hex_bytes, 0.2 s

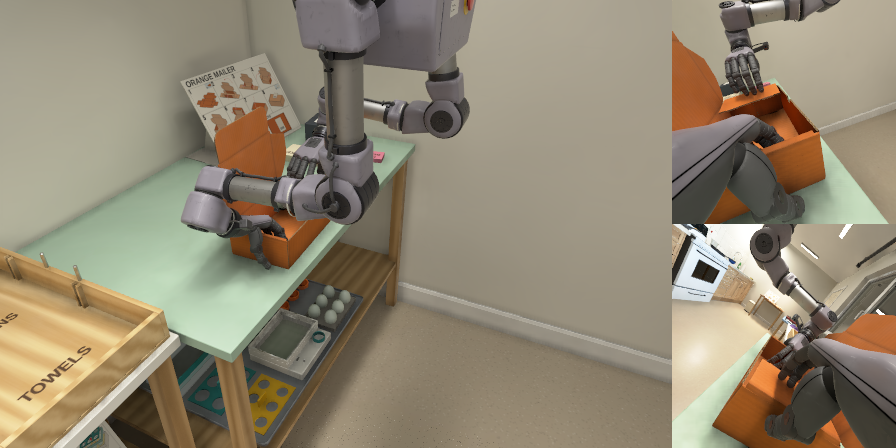R -70 603 1122, -15 93 -34, -42 -37 -83, 47, tips 15 16 125, 23 79 125, 5 77 125, -14 78 122, -34 77 109. L -151 669 927, 37 93 -4, -37 11 -92, 56, tips 15 -11 124, 24 -82 125, 5 -82 125, -14 -83 122, -35 -82 109. Base. Camera 1430, 0 53 84, 100 1 0

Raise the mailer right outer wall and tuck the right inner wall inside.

81B7E18509768057D487680180F8018037E18018007E58068008008008008008008008008008008008006CA800800800800800800800800800800800800800800800800800800
